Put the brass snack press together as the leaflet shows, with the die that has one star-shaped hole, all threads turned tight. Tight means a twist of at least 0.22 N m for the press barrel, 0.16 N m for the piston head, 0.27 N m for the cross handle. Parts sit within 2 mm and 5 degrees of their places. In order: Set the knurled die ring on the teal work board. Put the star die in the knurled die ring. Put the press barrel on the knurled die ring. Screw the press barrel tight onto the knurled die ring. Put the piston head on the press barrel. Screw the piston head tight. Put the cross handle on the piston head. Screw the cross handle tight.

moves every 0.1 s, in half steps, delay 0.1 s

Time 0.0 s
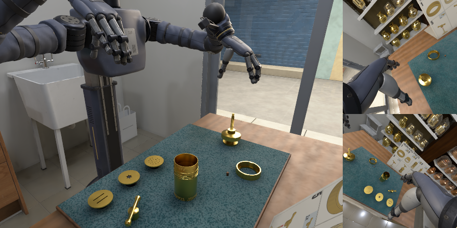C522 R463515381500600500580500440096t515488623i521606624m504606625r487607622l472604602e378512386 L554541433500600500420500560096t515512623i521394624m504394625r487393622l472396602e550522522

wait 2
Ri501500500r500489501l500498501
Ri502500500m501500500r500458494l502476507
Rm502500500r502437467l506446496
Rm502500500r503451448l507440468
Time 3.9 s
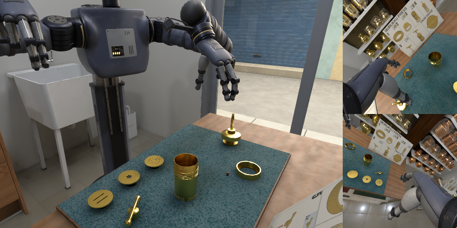C522 R427518373500600500560500420096t515490624i524600625m506604625r490540567l479539560e346513402 L528544396500600500441500581096t515510624i523399625m506397625r490460566l479461560e549524484

R550580499500488500500t500506500i500496500m500489500 L542570475500510500500t500495500i501504500m500505500
R555588499500488500500t500505500i500499500m500495500 L545578474500512500500t500497500r500500499
R555588499498490499500t500505501i500498500m500499500r500500499 L545578474498512499500t500492501i500504501m500505500r500500498l500499498
R555588499498490499500t500509501i500494500m500498500r500500498l500501498 L546578472497510501500t499500500i499500500m500502500r500500499l500499500
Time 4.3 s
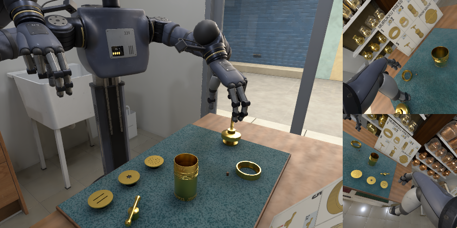C522 R438535372500600500566500425075t515501624i524591626m506591625r490540567l479539560e349520401 L537559390500600501448499585082t515501624i524405625m506404625r490460566l479461560e549531486

R554588501500488500500t500502500i500499500m500499500r500500499l500501500 L546578472497510501500t500502500i500499500r500500501
R554588501500488500500t500505500i500499500m500496500r500500499l500500499 L544578471498512499500r500500501l500500501e490518497
R555588499498488499500t500497499i500503500m501500500r500500501l500500501 L543576473498512499500
R555588499498488499500i500502500m500501500 L539564477498510499500
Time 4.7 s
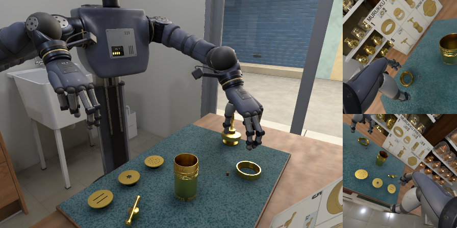C522 R450555372499600500573501431066t515507625i524588626m506589625r490540565l479539559e356531399 L547576384500600500455500589081t515501625i524405626m506405625r490460566l479460560e546535486

R555588499500490500500l500500501 L530550482500508500500
R554588501501490498500 L518534487
R552586500499488497500 L513522493498502499500
R545572501498490499500 L506510496
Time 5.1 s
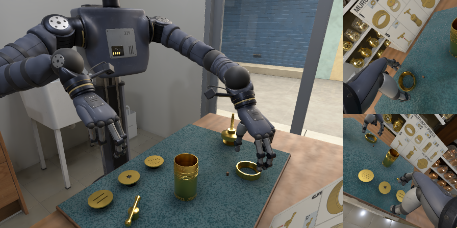C522 R462574372500600501578500438072t515504624i524590626m506590625r490540566l478539560e365541399 L553586380500600501460499592082t515501625i524405626m506405625r490460566l479461560e544537483

R536556500498494499500
R525538499498496499500
R515524501500496500500
R506512501
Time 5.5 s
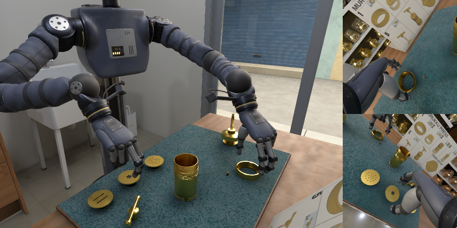C522 R469585372500600500581500442072t515503624i524590626m506590625r490540566l478539560e370546400 L553587380500600500460500592082t515501625i524405626m506405625r490460566l479461560e543537483

hold
hold
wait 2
R500502500 L500502500
R500506500499500497500 L498504499
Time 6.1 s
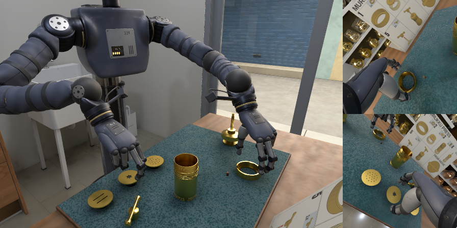C522 R469586372500600500582500442072t515503624i524590626m506590625r490540566l478539560e370547400 L553587380500600500460500592082t515501625i524405626m506405625r490460566l479461560e543537483

R501510498497500496500 L496506498
R501510498 L496508498
R500510500e498498499 L498510499
R500512500 L499512502
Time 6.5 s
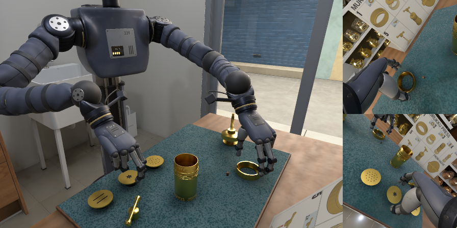C522 R470588372501600499582498442072t515503624i524590626m506590625r490540566l478539560e370547400 L553588380500600500460500592082t515501625i524405626m506405625r490460566l479461560e543538483

R500510500 L499512502
R502510501 L500510500
R500510500 L500510500
R500512500 L500510500
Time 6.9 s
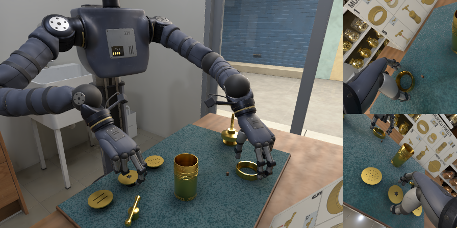C522 R470591371501600499582498442072t515503624i524590626m506590625r490540566l478539560e370548401 L553591380500600500460500592082t515501625i524405626m506405625r490460566l479461560e542539483

R499512502 L500506500
R499510502 L500504500
R500510500
R500510500
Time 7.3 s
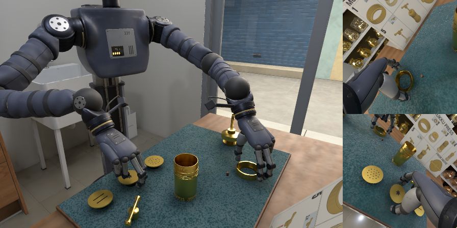C522 R470593372501600499582498442072t515503624i524590626m506590625r490540566l478539560e370549401 L553592380500600500460500592082t515501625i524405626m506405625r490460566l479461560e542539483

R500510500
R500510500
R500512500
R500500500
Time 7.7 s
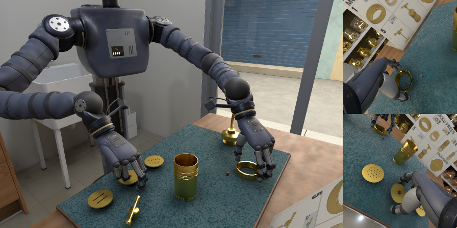C522 R470595371501600499582498442072t515503624i524590626m506590625r490540566l478539560e370549402 L553592380500600500460500592082t515501625i524405626m506405625r490460566l479461560e542539483

Rt500501501
hold
hold
hold
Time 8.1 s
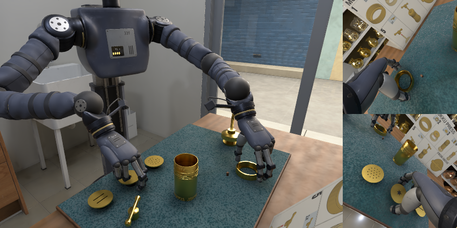C522 R470595371501600499582498442072t515503625i524590626m506591625r490540566l478539560e370549401 L553592380500600500460500592082t515501625i524405626m506405625r490460566l479461560e542539483

hold
R498492499t500502500i500497500m500497500 L500508500t500498500i500503500m500503500
R497486501t500501500i500499500m500498500 L500514500t500489500i500511500m500512500
R500486500t500506500i500497500m500496500r500501498l501500498 Lt500489500i500511500
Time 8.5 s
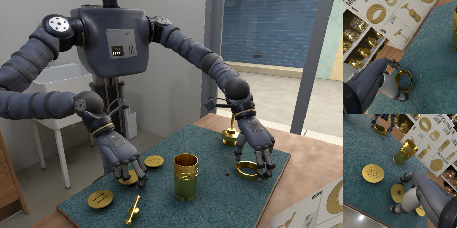C522 R469594371501600499582498442070t515504625i524589626m506589625r490540566l478539560e370549401 L553593380500600500460500592078t515500625i524407626m506407625r490460566l479461560e541540483

R500494500t500511500i500495500m500495499r500500497l501500497 L500502500t500490500i500509500m500505500
Rt500499500i500499500m500499500r500500501l500500501 Lt500504500
Rt500497499r500500502l500500502 L500500500t500498500i500501500m500502500
Ri500501500 Lt500493500i499502500m500505499r500500498l500500498
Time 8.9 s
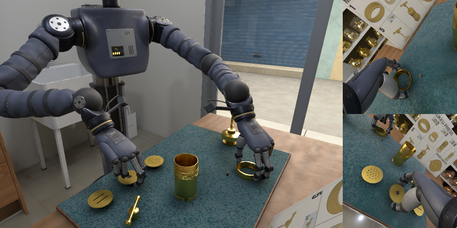C522 R469593371501600499582498442062t515509625i524586626m506586625r490540565l479539559e370548401 L553594380500600500460500592065t515495625i524416626m506415625r490460566l479461560e541540483

Rt500499500 Lt500487500i499505500m500506499r500500497
Lr500500497l501500497
Li500506499m500506499r500500497
Rt500504500i500496500m500496500 Lr500500497l501499498
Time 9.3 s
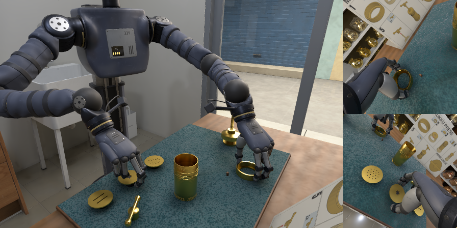C522 R469593371501600499582498442065t515507625i524587626m506587625r490540566l479539560e370548401 L553594380500600500460500592062t515493625i524416625m506416625r490460563l479460557e541540483

Rt500506500m500495500 Lr500500497l501500498
Rt500504500i500495500m500495500 Lr500500497l500500498
Rt500504500i500495500m500495500
Rt500504500i500495500m500496500 Lt501489499r500499497l500500498
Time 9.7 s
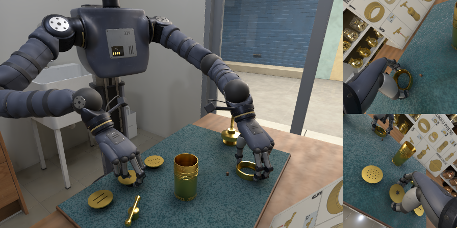C522 R469593371501600499582498442055t515511625i524581626m506581625r490540566l479539560e370548401 L553594380500600500460500592062t515493625i524416625m506416625r490460559l479460554e541540483

Rt500499500i500500499m501500500
Rt500504500i500499500m500499500r500500499l500500499 Ll500499498
Rt500506500i500498500r500500497l500500497
Rm500497499 Li499505500r499499499
Ri500496500m500496499r500500497l501500497
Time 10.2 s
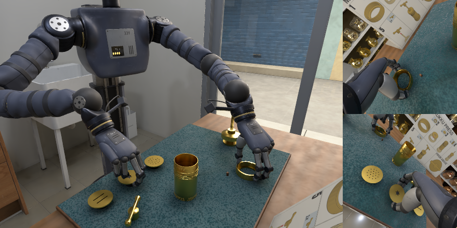C522 R469593371501600499582498442053t515512625i524581625m506580626r490540564l478539558e370548401 L553594380500600500460500592062t515493624i524416625m506416625r490459557l478459552e541540483

Rr500500497
Ri499496500r500500497l500501498 Li500506500r500498499l500499499
Rt501506500l500501498
hold
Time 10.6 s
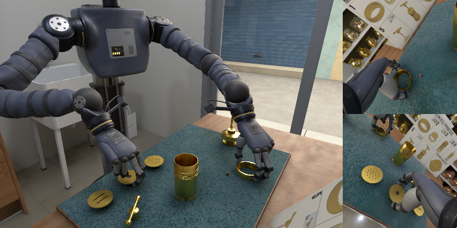C522 R469593371501600499582498442052t515512625i524580626m506579625r490540561l479540555e370548401 L553594380500600500460500592062t515493624i524416625m506416625r490457556l478458551e541540483

Rt501506499r500501499
hold
hold
L493480505500504500500
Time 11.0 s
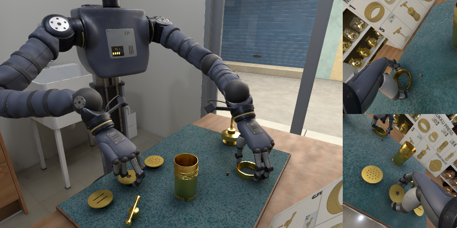C522 R469593371501600499582498442052t515512624i523580626m506579625r490541560l479540554e370548401 L553594380500600500460500592062t515493624i524416625m506416625r490457556l478458551e541540483

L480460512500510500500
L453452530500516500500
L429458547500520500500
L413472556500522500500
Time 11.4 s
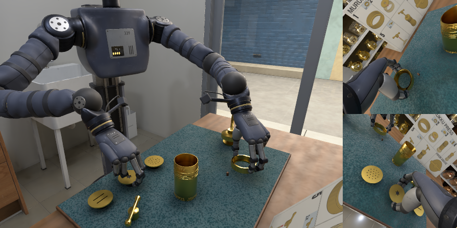C522 R469593371501600499582498442052t515512624i523580626m506579625r490541560l479540554e370548401 L546587384501600500468501595061t515493624i524416625m506417625r490457556l478458551e547540489

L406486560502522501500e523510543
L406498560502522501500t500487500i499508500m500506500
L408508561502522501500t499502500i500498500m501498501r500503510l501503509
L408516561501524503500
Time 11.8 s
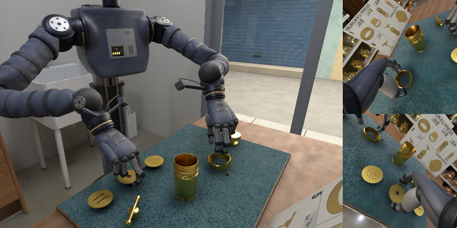C522 R469593371501600499582498442052t516512624i523580626m506579625r490541560l479540554e370548401 L526584397501600499484501599044t515482624i523423625m506423625r490457556l478458551e550544498

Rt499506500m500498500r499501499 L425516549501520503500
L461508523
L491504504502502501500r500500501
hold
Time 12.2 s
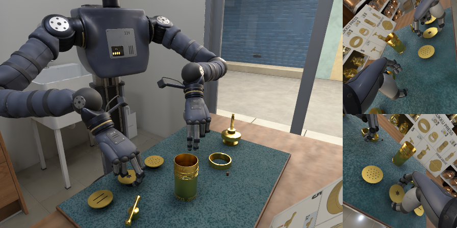C522 R469593371501600499582498442052t515512625i523580626m506579625r490542559l479541554e370548401 L514586405500600499495501600053t515487624i524419625m507419625r490460566l479461560e550547501

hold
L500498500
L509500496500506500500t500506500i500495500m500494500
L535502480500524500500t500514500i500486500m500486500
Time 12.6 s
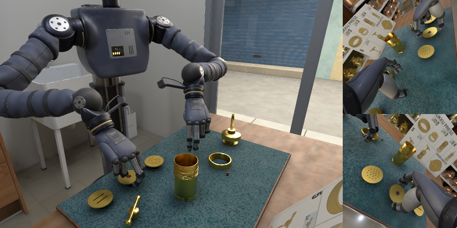C522 R469593371501600499582498442052t514512625i523580626m506579625r490542559l479541554e370548401 L514586405500600500496500600054t515488624i524419625m507419625r490460566l479461560e551546501

L561504464502542501500
L577504456502552501500e510458476
L578502453500554500500e500462466
L563500461497542501500e490478463
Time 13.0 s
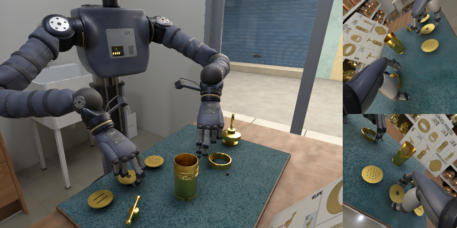C522 R470593371501600499582498442052t514512625i523580626m506579625r490542559l479541554e370548401 L528587397500600501527499596081t515501624i524405625m507406625r490460566l479461560e552539496

L541500474497530501500
Rt501506499 L523498487498516499500
hold
hold
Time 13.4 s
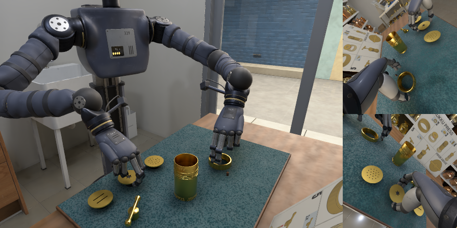C522 R469593371501600499582498442052t515512624i523580626m506579625r490542559l479541554e370548401 L535587392500600500545500589082t515502624i524405625m507405625r490460566l479461560e550537491

hold
hold
L498520499
L498536499t500494500i500505500m500504500
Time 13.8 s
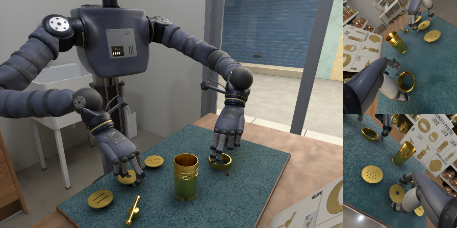C522 R469593371501600499582498442052t515512624i523580626m506579625r490542559l479541554e370548401 L535587392500600500545500589082t515502624i524405625m507405625r490460566l479461560e549538491

L497536501t500486500i500513500m500512500
L500524500i500513500m500512500
Lt500495500i500502500m500502500
Lt501492500i499501500m500500499r500500498l500500498
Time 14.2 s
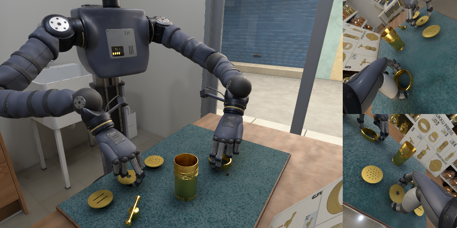C522 R469593371501600499582498442052t515512624i523580626m506579625r490542559l479541554e370548401 L535594392500600500545500589063t514493624i524415625m507415625r490460566l479461560e548540491

Lt501484499i499504500m500503499r500500497l501500497
Lt501483499i499507500m499506499r500500497
Lt501481499i500511500m499509499r500500497l501499497
Lr500500497
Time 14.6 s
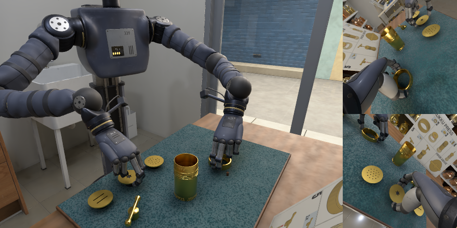C522 R469593371501600499582498442052t515512624i523580626m506579625r490542559l479541554e370548401 L535594392500600500545500589062t514491624i523414625m506414625r490460563l479461557e548540491

Lm500509499r500500497l500500498
Lr500500497l500500498
L497500501m500508499l500500498
L491488504500498500500r500499497l500499498
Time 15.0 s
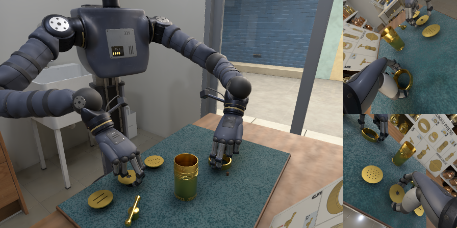C522 R469593371501600499582498442052t515512624i523580626m506579625r490542559l479541554e370548401 L535594392500600500545500590061t514491624i524415625m506415625r490460559l479460554e548540491

L482474513500492500500
L462466525498486499500
L440468539500480500500t502481498i499510499r500499499l500499499
L427478546499478502500
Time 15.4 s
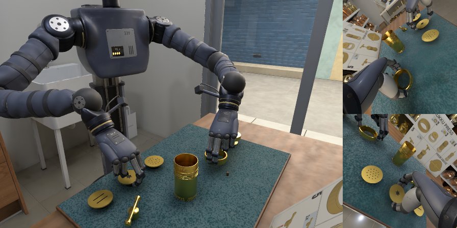C522 R469593371501600499582498442052t515512624i523580626m506579625r490542559l479541554e370548401 L529589396500600500538500593061t514491624i524415626m506415625r490459557l478459552e552540497

L424488546500480500500e512504529
L424498546502480501500r499499499
L427504546501478503500
L436512541499480502500
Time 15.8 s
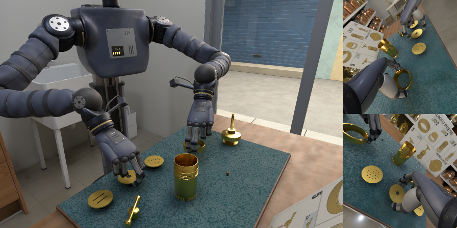C522 R469593371501600499582498442052t515512624i523580626m506579625r490542559l479541554e370548401 L513587406500600500522500597061t514491624i524415625m506415625r490458556l478459551e553543502

L447516533500484500500
L459522524502488501500
Rt502506500m500497499 L471524517502490501500
L484520510500494500500
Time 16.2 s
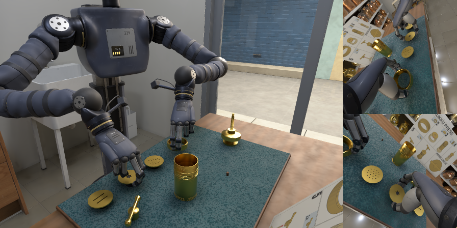C522 R469593371501600499582498442052t515512624i523580626m506579625r490542559l479541554e370548401 L502591413500600500511500599061t514491624i524415625m506415625r489458556l478459551e551549504

L493514505500496500500
hold
L500502500t501486499i499508500m500506500r500499500
Rt499506500m500498500 L500502500t500495500i500503500m500502500
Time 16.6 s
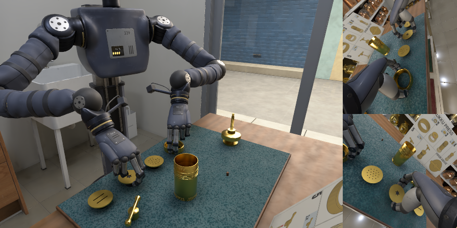C522 R469593371501600499582498442052t516512624i523580626m506579625r490542559l479541554e370548401 L501594414500600500508500600061t514491624i524415625m506415625r489458556l478459551e550550504

Lt500501500i500499500m500499500r500501500
Lt500502500i500498500m500498500r500501500
Lt500503500i500497500m500497500
Lt500504500i500496500m500496500
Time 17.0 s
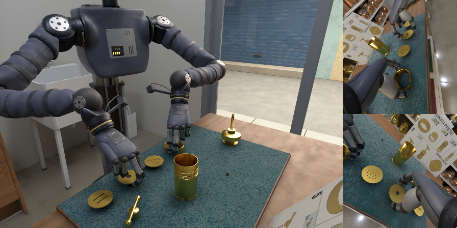C522 R469593371501600499582498442052t515512624i523580626m506579625r490542559l479541554e370548401 L501594414500600500508500600066t514494624i524412625m506413625r490458556l478459551e550550504

Lt501509500i500492500m500492500r500500503l500501501
Lt501507500r500501504l501502505
Lr500501507l501502505
Ll500500502
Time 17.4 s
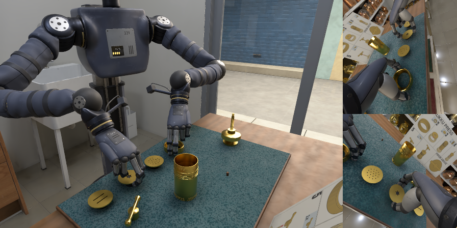C522 R469593371501600499582498442052t515512624i523580626m506579625r490542559l479541554e370548401 L501594414500600500508500600082t515501624i524405625m506405625r490459561l479461555e550550504

R501498503 Lr500500504l500500502
R506484510500496500500 L500498500l501501502
R514470521500492500500 L502496501499498502500r500500502l501501503
R533464542500488500500 L504482502500488513500
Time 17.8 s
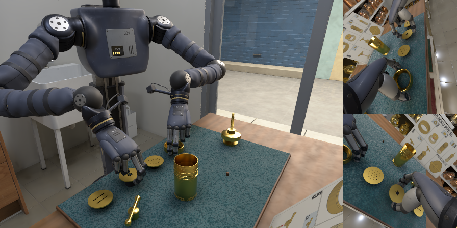C522 R471589373502600499583498445052t515512624i523580626m506579625r490542559l479541554e370548400 L501593414499600499508501600082t515502624i524405625m506405625r490460565l479461558e550550504

R546468564502486501500 L510466507501476530500
R554472575500484500500 L525452522498462548500e521502556
R555478578500482500500 L539446538490452562500e527506592
R556482578500482500500 L549452552483446568500
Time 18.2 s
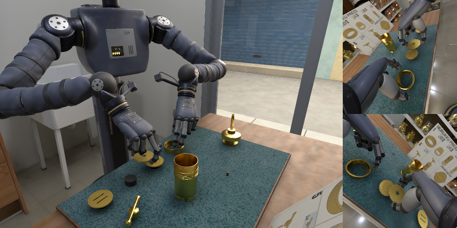C522 R482584388502600499589498455052t515512624i523580626m506579625r490542559l479540554e380550399 L504584418467594492481501598082t515502624i524405625m506405625r490459566l479461559e554551516

R556484578500484500500 L554464561479444568500
R556486578500484500500 L556478567472444564500
R554490575500484500500 L556488567464446560500
R546492564500486500500 L546496560465454550500
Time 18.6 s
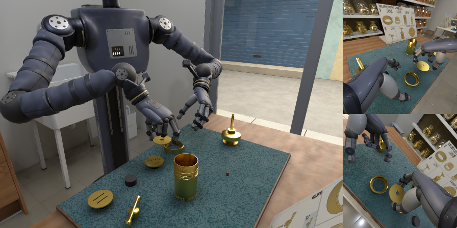C522 R494581405501600499594498467052t515512624i523580626m506579625r490542559l479541554e394554400 L516577430438565455442501581082t515502624i524405625m506405625r490459566l479461559e552554549

R537494551500488500500 L533500549470464536500
R525498535500492500500 L521502533476474524500
R514498521501496498500 L514504521484484514500
R506498510501498498500 L507502508492492507500
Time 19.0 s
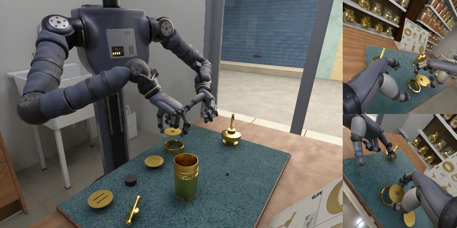C522 R500580413502600499596498472052t515512624i523580626m506579625r490542559l479540554e401555401 L521576437439542433426500568082t515502624i524405625m506405625r490459566l479461559e542559566

hold
hold
hold
hold
R499506497t500507499m500497499l500500499
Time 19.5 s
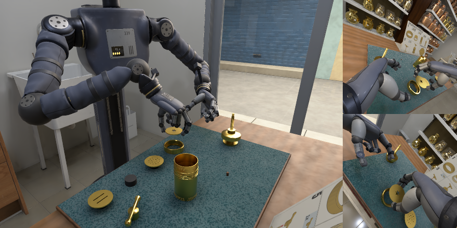C522 R501580414502600499596498473052t515512624i523580626m506579625r490542559l479540554e402555401 L522576437439541432426500567082t515502624i524405625m506405625r490460566l479461559e541560566

R499514497r500501499
R499522497
R499524497t500507500i500496499r500500499e493502501
R499526497r500500499l500501499
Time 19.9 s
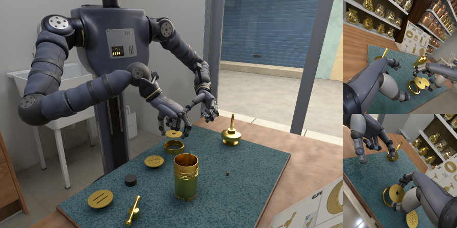C522 R500584413502600500596498473052t515512624i524580626m506579625r490542558l478540553e400556401 L522576437439541432426500567082t515502624i524405625m506405625r490460566l479461559e541560566

R500524500500500500500
R499522502
R500518500
R500514500
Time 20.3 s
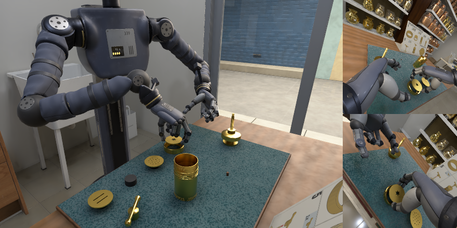C522 R501589413502600500596498473052t515512624i524580625m506579625r490542558l478541552e399558403 L522576437439541432426500567082t515502624i524405625m506405625r490460566l479461559e541560566

R500510500
hold
Rt500506500i500497500m500498500
Rt500502500i500499500m500499500
Rt500499500i500501500m500501500
